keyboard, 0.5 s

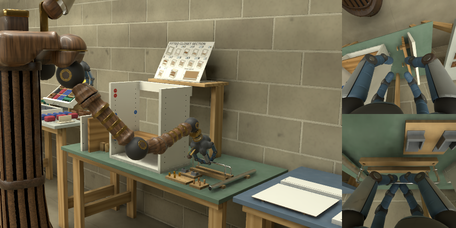R 229 635 2195, 39 82 42, -12 -41 91, 14, tips 0 -18 177, 16 -1 176, -1 15 175, -15 1 176. L -573 268 2614, 17 98 10, -96 14 25, 50, tips 0 35 179, 35 0 179, 0 -35 179, -35 0 179. Base. Camera 726, 0 16 99, 100 -2 0

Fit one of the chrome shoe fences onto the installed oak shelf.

R> a54 r48 s52 k1 q3 x14 L> x1
